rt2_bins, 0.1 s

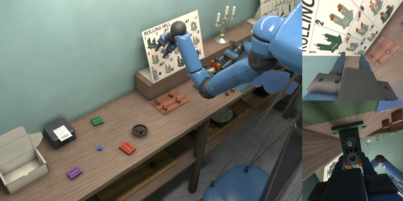R 535 -167 107, 0 96 -29, -100 0 1, 47. L 638 236 319, 53 -1 -85, -81 -30 -51, 44. Base. Camera -405 1172 1224, 57 -48 -67, -63 -77 1

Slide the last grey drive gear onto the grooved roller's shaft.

0 128 131 128 128 128 128 155 128 128 128 128 128 128 136 128 128 128
